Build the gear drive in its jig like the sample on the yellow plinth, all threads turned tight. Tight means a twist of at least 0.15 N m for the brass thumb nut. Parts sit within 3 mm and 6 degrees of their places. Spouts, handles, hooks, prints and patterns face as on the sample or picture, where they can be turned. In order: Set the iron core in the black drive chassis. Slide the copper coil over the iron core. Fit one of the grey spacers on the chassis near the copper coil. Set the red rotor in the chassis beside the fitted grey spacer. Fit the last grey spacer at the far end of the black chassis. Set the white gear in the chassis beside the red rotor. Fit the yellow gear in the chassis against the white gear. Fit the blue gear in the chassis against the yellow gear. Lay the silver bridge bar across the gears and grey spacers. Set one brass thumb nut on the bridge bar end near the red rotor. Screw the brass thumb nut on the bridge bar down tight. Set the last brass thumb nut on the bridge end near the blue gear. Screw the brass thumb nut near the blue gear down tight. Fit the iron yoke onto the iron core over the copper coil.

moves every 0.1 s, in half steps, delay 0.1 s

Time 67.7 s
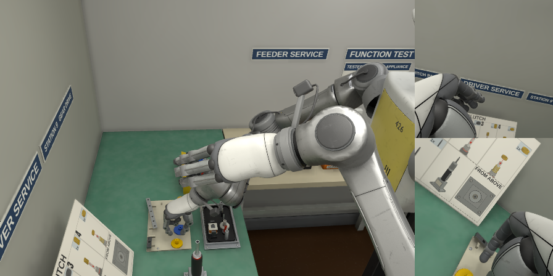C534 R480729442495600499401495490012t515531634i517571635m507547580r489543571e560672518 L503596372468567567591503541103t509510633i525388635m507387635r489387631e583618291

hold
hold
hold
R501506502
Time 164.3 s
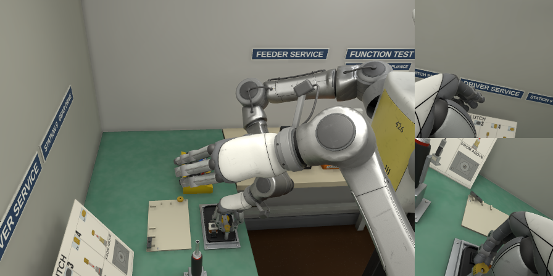C534 R522726447497600501403497524013t516534634i526561634m509567635r489546560e544641522 L503596372468567567591503541103t509510633i525388635m507387635r489387631e583618291

R501500504500506500500t506539483i497485494m495479489r500501500
Rt502518494i498494498m499490496
Rt500499500i499501500m502500500r500499500
Ri499500500r500499500
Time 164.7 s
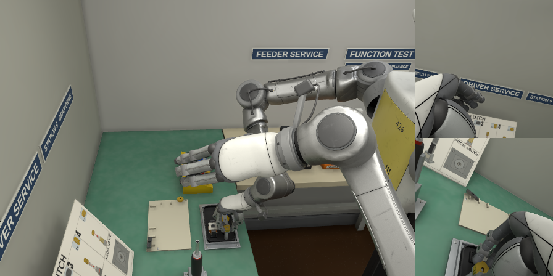C534 R522726448497600501403497525015t516533634i526562635m507567635r489547560e544642522 L503596372468567567591503541103t509510633i525388635m507387635r489387631e583618291

Rt500499500i499500500m503501500
Ri499501500m501501500
Rt500500499i499502499m501502499
Rt499496499i500506499m500506499r500500502
Rt499494500i500511500m499507500r500499506
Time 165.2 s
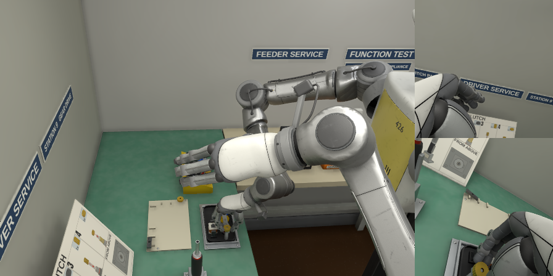C534 R522727448497600501403497526022t515530634i525566635m511570635r489546561e544642522 L503596372468567567591503541103t509510633i525388635m507387635r489387631e583618291

Rt499495500i500511500m497505500r500497507
Rt500499501i500505501m497501501r500498507
Rt500501500r500499505
Rm499499500
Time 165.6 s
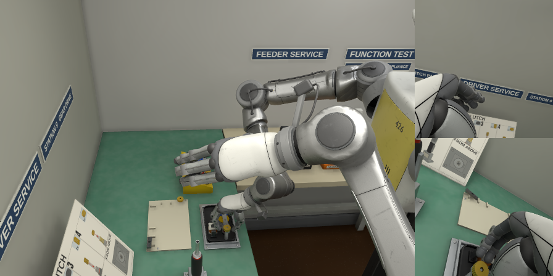C534 R522727448497600501403497526032t515526634i526575635m507575636r489543569e544642522 L503596372468567567591503541103t509510633i525388635m507387635r489387631e583618291

Ri500499500
Rr500500501
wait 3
R503490500e496490498
R503480503t500499500i500501500m500501500e494482500
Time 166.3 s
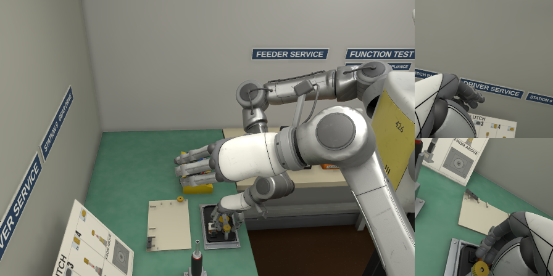C534 R522726448497600501403497526031t515527634i526574636m507574635r489543571e544641522 L503596372468567567591503541103t509510633i525388635m507387635r489387631e583618291

R486474520500502500500e497474515
R462474542500506500500m500501500e501468533
R442480565500510500500e506464547
R432490578500514500500e510470549
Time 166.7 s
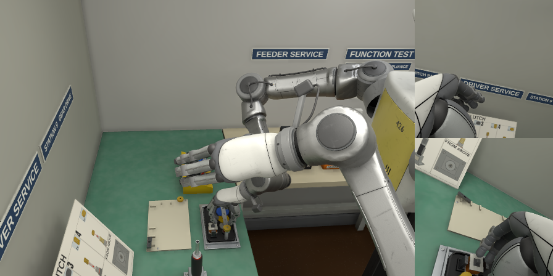C534 R513721457497600501405497530033t515526634i526575636m507575635r489543571e544635528 L503596372468567567591503541103t509510633i525388635m507387635r489387631e583618291

R428496582500514500500e513476547
R427498580500514500500e514478541
R427498580500514503500e513478537
R428498582500512503500
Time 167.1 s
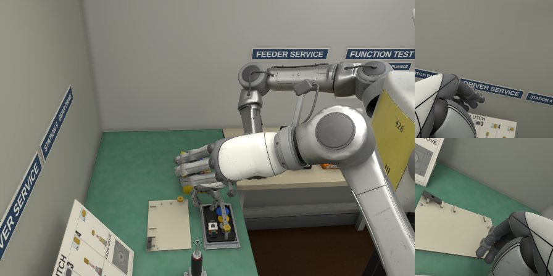C534 R500721472497600501408497539033t515526634i526575636m507575635r489543571e547630537 L503596372468567567591503541103t509510633i525388635m507387635r489387631e584618291

R428500582501512502500
R429502581500514500500
R434512574498512501500e506500510
R444524563500510503500
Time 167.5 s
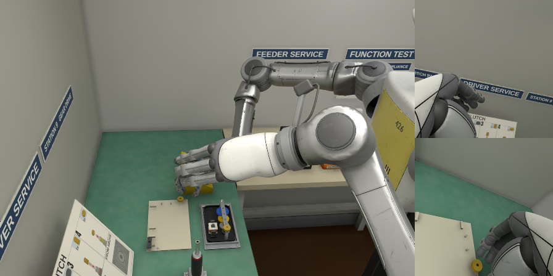C534 R485723488498600501412498547033t515526634i526575636m507575635r489543571e549628542 L503596372468567567591503541103t509510633i525388635m507387635r489387631e584618291

R465538542501506502500
R489548517
R500540503
R503522500
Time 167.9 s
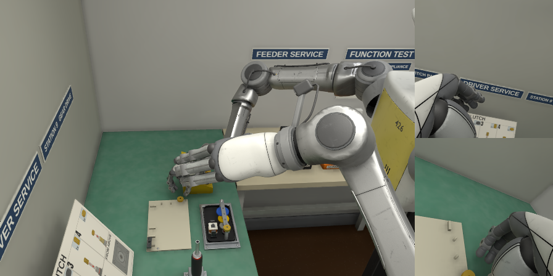C534 R480731494498600502413497549033t515526634i526575636m507575635r489543571e550634540 L503596372468567567591503541103t509510633i525388635m507387635r489387631e584618291

R503508500
hold
hold
R503506500
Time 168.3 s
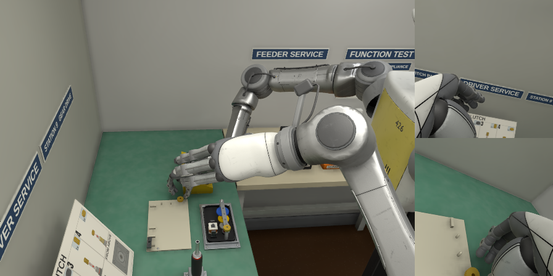C534 R480733494497600502413497549033t515526634i526575636m507575635r489543571e550635540 L503596372468567567591503541103t509510633i525388635m507387635r489387631e584618291

R503514500e497510490
R503522500e497514487
R501522502t500501500i500498500m500499500e498514488
R503518500t501504500i500494500m500495500
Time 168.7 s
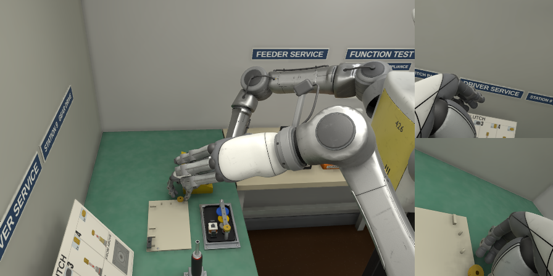C534 R480737493497600502413497549032t515526634i526575636m507575635r489543571e550637539 L503596372468567567591503541103t509510633i525388635m507387635r489387631e584618291

R504512502t501508500i500491500m500492500
Rt502510500i500494500m500490500
R501500502t501508500i500494500m500495500
Rt500499500i500499500m500499500
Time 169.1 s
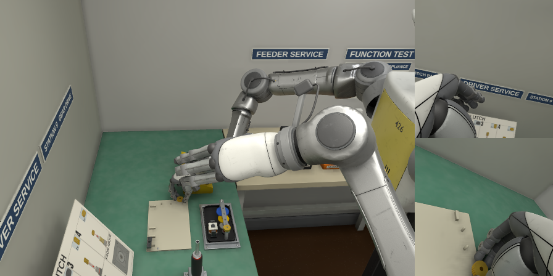C534 R480738493497600502413497549017t516533635i526567636m507567636r489543571e550638538 L503595372468567567591503541103t509510633i525388635m507387635r489387631e584618291

Rt500503499i499497499m500498499r500500499
Rt500507497i499496498m500496497r500500497
Rt501511496i499495498m500495497
R504494502t500508498i500496499m500496499r500500497
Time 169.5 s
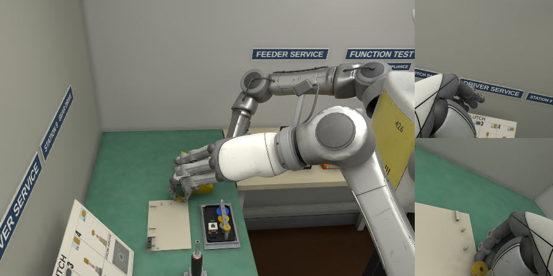C534 R480738493497600502413497549016t516533634i525566635m507567634r489543569e550638538 L503596372468567567591503541103t509510633i525388635m507387635r489387631e583618291

R504486502t500507498r500500497
R501472502t500507499r500500497
R501464502t500507498r500500497
R503470500t500507498r500501497
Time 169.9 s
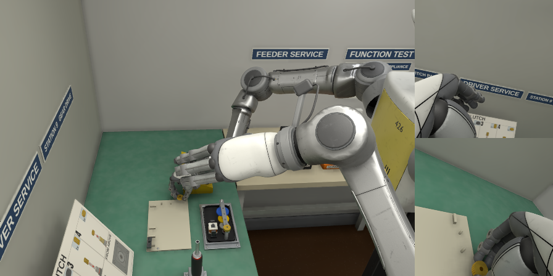C534 R480734493497600502413497549016t516533634i526566635m507567635r489543565e550635540 L503596372468567567591503541103t509510633i525388635m507387635r489387631e584618291

R501482502
hold
R501496502t500507498r500501498
hold
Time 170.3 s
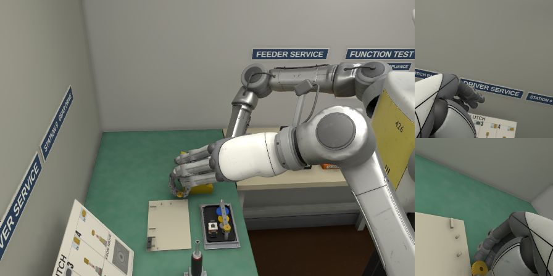C534 R480732493497600502413497549016t516533634i526566635m507567635r489544563e550634540 L503596372468567567591503541103t509510633i525388635m507387635r489387631e583618291

hold
R501486502t500507498r500501499
R504472499e497480503
R516452497500494500500e499464514
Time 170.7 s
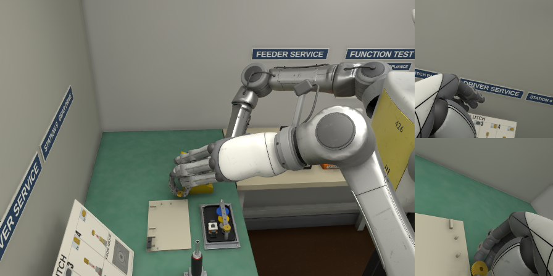C534 R480729493497600502413497549016t516533634i526566635m507567635r489546561e550632541 L503596372468567567591503541103t509510633i525388635m507387635r489387631e584618291

R533442493500488500500e505460525
R555450488500478500500e514464535
R573470481500470500500t500509498i499496499m499495498e518478534
R581486478500464500500t501510498i499495499r500501499e521488534
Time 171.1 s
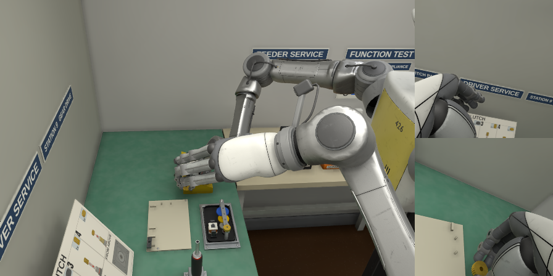C534 R490720490496600502407496536016t516533634i526566635m507567635r489546561e552625548 L503596372468567567591503541103t509510633i525388635m507387635r489387631e584618291

R581496478500464500500t501510498m499494498e521494532
R583500477502464499500t501510497m500494497e519498526
R583500477502464499500t501510497e519502523
R580502480500466500500t501511497e519502523
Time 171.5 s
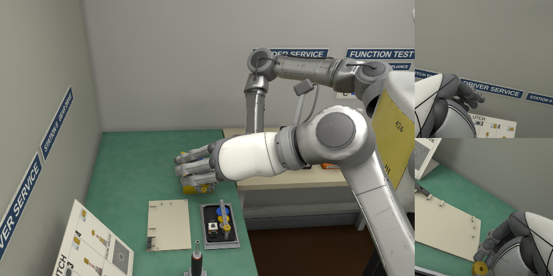C534 R506719485495600502401495511016t516534634i526565636m507566635r489547560e557624554 L503596372468567567591503541103t509510633i525388635m507387635r489387631e584618291

R575506481500468500500t501511497i499495498m500495498
R558508485499474498500t501511497
R539510491500482497500t500511497
R520510496t500509498i499496499
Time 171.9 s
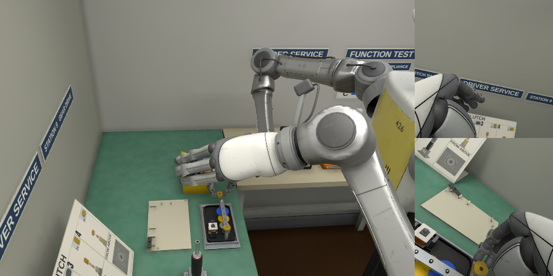C534 R518721482495600502400495492016t516534634i526565635m507566635r489547560e560625558 L503595372468567567591503541103t509510633i525388635m507387635r489387631e583618291

R509506498500496500500t500507498i499497499m500496498
R503502500t500507498m500496499
Rt500508498
Rt500508498r500500501
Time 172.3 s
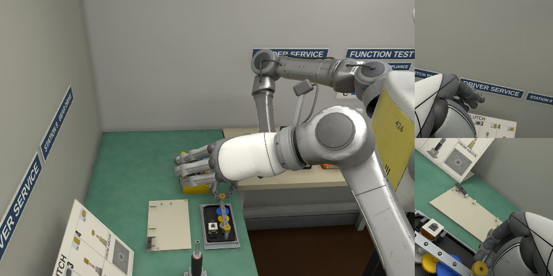C534 R519722481495600502401496490016t516533634i526566635m507566635r489547560e561626558 L503596372468567567591503541103t509510633i525388635m507387635r489387631e583618291

Rt500508498
Rt500508498
R500500500499502498500t500508498
R500502500t500508498
R501504502499500498500t500508498
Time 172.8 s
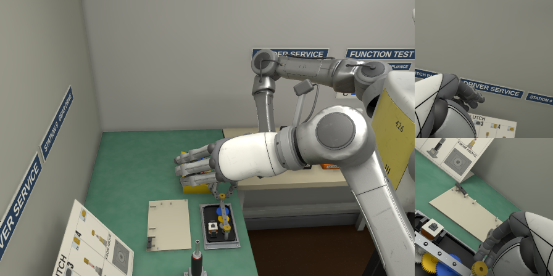C534 R519722481496600501400496491016t516533634i526566635m507566635r489547561e560626558 L503596372468567567591503541103t509510633i525388635m507387635r489387631e583618291

R503506500t500508498
R503506500t500508498
R503506500t500508498
R501506502t500508498
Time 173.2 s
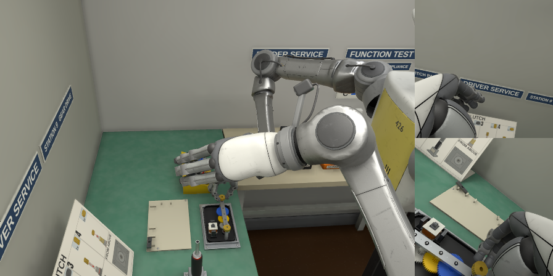C534 R519724481497600501400497491016t516533634i526566635m507566635r489547561e561627558 L503596372468567567591503541103t509510633i525388635m507387635r489387631e583618291

R501506502t500508498
R503506500t500508498
R503506500t500508498
Rt500508498
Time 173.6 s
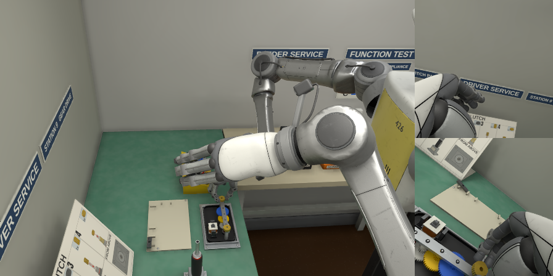C534 R519725481497600501400497491016t516533634i526565635m507566635r489547561e561629557 L503596372468567567591503541103t509510633i525388635m507387635r489387631e583618291

Rt500508498
Rt500509498
Rt500509498r500500499
R501500502500506500500t500511497i499495499m500494497e491498489
R501500502500538500500t500515496i499493499m499493497e482518473
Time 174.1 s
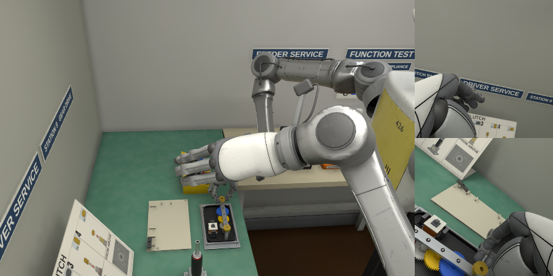C534 R519725481497600501400497492016t516533634i526565635m507566635r489547560e560629557 L503596372468567567591503541103t509510633i525388635m507387635r489387631e583618291

R500500500500572500500t500515496i499493498
R502500499502590499500t500516496m499492497e471552444
R502500499502594499500t500516496
R502500499503594500500t500515495e474554435
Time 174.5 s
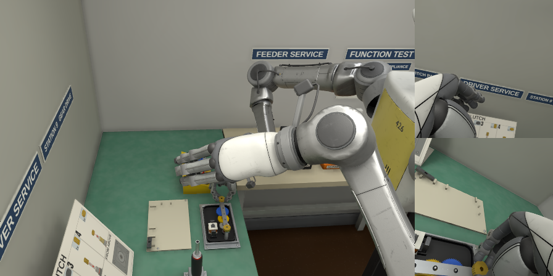C534 R519725481498600502417498555015t516534634i526565635m506566635r489547560e556638547 L503596372468567567591503541103t509510633i525388635m507387635r489387631e583618291

R501500502503594500500t500515495
R501500502503594500500t500515495e487552441
R503500500502590499500t500512497i499495499m500494498
R503500500500566500500t500504499i500498499m500498499
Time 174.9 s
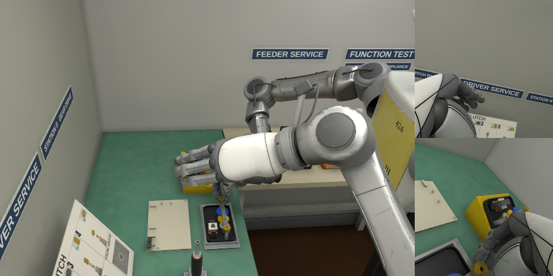C534 R519725481500600503466498594015t516534634i526565636m506566635r489547560e553649536 L503596372468567567591503541103t509510633i525388635m507387635r489387631e583618291

R503500500500540500500t500499500i500501500m500501500
R501500502502518499500
Rt500499500i500501500
Rt500499500m500501500
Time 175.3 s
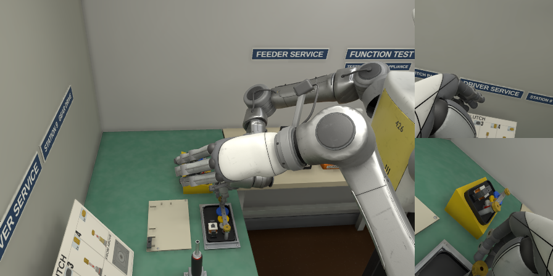C534 R519726481501600503477497597019t516532634i526567636m506567635r489547560e553652534 L503596372468567567591503541103t509510633i525388635m507387635r489387631e583618291

Rt500497500i500503500m500503500
Rt499494500i499508500m500507500r500499503
Rt499496500r500497506
Ri500504500r500497507
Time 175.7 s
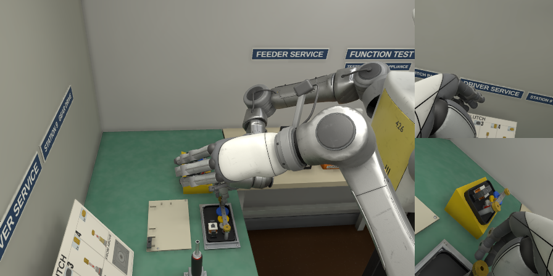C534 R519726481501600503477497597030t515527634i525573636m506574635r489545563e553652534 L503596372468567567591503541103t509510633i525388635m507387635r489387631e584618291

R503496500500496503500r500498507
R503488500500476503500m501500500r500499505
R504480502500452503500e495460528
R503480503500422503500r500500502e497440547
